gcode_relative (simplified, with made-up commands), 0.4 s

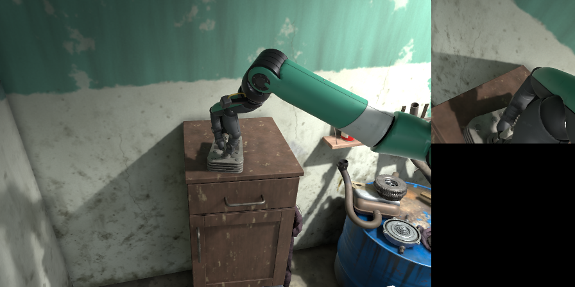R 407 341 858, 0 0 -100, 95 30 0, 1, tips 18 42 152, 25 72 154, 9 54 81. Camera -306 542 1297, 84 -20 -50, -24 -97 0

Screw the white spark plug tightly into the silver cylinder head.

G91 G1 X-0.2 Y0.0 Z3.0 A0.4 B-0.2 C-31.8 S0.0
M100 (thumb) -8.1 -32.9 13.0
M100 (index) -5.7 33.6 16.0
M100 (middle) 0.0 -1.0 1.2
